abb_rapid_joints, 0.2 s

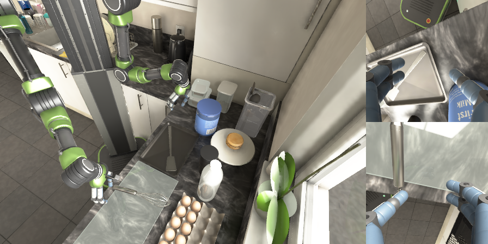R joints -19 33 55 23 -108 45, 609 -3 78, 19 -1 -98, 90 -39 18, 60, tips 0 -39 145, 12 38 146, -12 38 146. L joints 46 -16 131 -23 -104 -127, 249 412 152, 4 -28 -96, -31 91 -28, 70, tips 0 44 146, 12 -42 147, -12 -43 147. Torso joints 816. Camera 985 186 873, -63 23 -75, 30 95 4
T_ROB_R: MoveAbsJ [-19.4,33.4,55.4,23.0,-107.7,44.7], vmax, fine, tool0;
T_ROB_R: g_MoveTo 59.5;
T_ROB_R: Set_thumb [0.0,-38.9,145.3];
T_ROB_R: Set_index [11.5,37.7,146.3];
T_ROB_R: Set_middle [-11.5,37.7,146.3];
T_ROB_L: MoveAbsJ [46.5,-15.7,130.6,-22.8,-104.4,-126.9], vmax, fine, tool0;
T_ROB_L: g_MoveTo 69.6;
T_ROB_L: Set_thumb [0.0,44.1,145.8];
T_ROB_L: Set_index [11.5,-42.4,146.8];
T_ROB_L: Set_middle [-11.5,-42.9,146.8];
Set_torso [815.9];

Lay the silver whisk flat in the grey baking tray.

T_ROB_R: MoveAbsJ [-25.5,32.4,59.6,25.8,-101.6,56.7], vmax, fine, tool0;
T_ROB_R: g_MoveTo 60.3;
T_ROB_R: Set_thumb [0.0,-39.0,145.3];
T_ROB_R: Set_index [11.5,38.1,146.4];
T_ROB_R: Set_middle [-11.5,38.1,146.4];
T_ROB_L: g_MoveTo 69.8;
T_ROB_L: Set_thumb [0.0,44.7,145.6];
T_ROB_L: Set_index [11.5,-42.8,146.9];
T_ROB_L: Set_middle [-11.5,-43.0,146.7];
